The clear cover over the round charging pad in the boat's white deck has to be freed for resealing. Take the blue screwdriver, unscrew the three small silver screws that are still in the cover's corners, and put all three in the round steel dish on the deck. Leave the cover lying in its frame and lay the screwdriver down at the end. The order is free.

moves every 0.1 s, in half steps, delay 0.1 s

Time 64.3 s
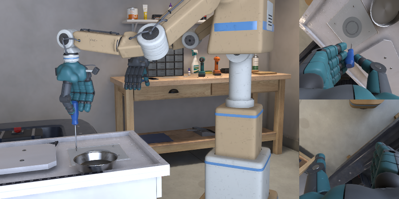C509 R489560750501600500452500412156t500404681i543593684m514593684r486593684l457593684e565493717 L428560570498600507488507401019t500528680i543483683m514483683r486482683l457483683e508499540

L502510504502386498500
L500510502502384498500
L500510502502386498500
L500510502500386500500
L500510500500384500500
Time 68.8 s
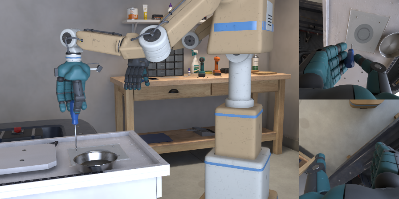C509 R489560750501600500452500412156t500404681i543593684m514593684r486593684l457593684e565493717 L428559571496600507528508404019t500528680i543483683m514483683r486483683l457483683e509500539

L506498497502610500500
L506498497502610500500
L506498495500608500500
L506498495502608502500t500481495m500513494r500513494
L506498495502610500500
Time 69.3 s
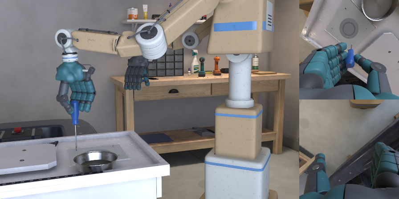C509 R489560750501600500452500412156t500404681i543593684m514593684r486593684l457593684e565493717 L428559569504600506431507428019t500528680i543483683m514483683r486483683l457483683e506498541

L503498494500610500500
L502498498502606500500
L502498498502590500500
L504498498500564500500
L506504499500516498500
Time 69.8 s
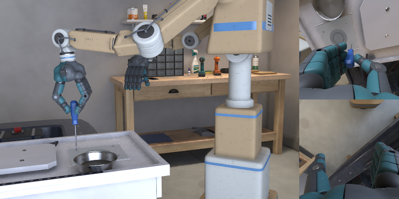C509 R489560750501600500452500412156t500404681i543593684m514593684r486593684l457593684e566493717 L428559568507600501400507506019t500528680i543483683m514483683r486483683l457483683e504497545

L506510503500466498500
L508510503500424498500
L510510503500400498500
L510510503500390498500
L508510505500388498500
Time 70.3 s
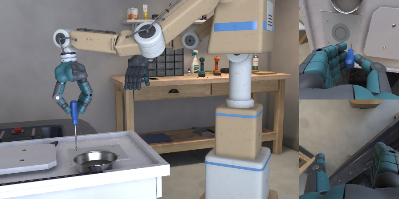C509 R489560750501600500452500412156t500404681i543593684m514593684r486593684l457593684e565493717 L428559569504600505418506443019t500528680i543483683m514483683r486483683l457483683e505497542

L508510505500386496500
L507510505502386496500
L505510506502386498500
L505510506502386498500
L503510506502386498500
